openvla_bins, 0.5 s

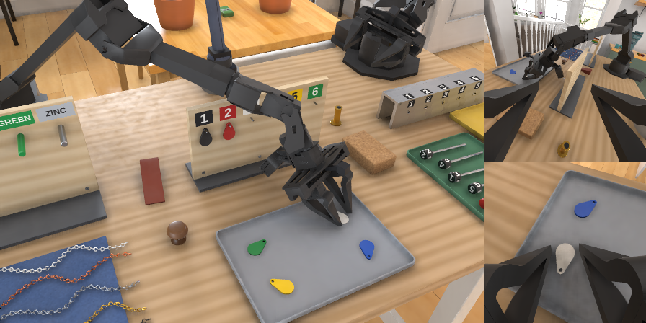R 171 91 735, 46 86 24, -62 50 -61, 35. L 233 -209 830, -71 63 -32, -70 -57 43, 66. Camera 558, 1 -77 -64

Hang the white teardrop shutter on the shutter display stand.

129 128 129 128 128 127 115 128 128 128 128 128 128 255
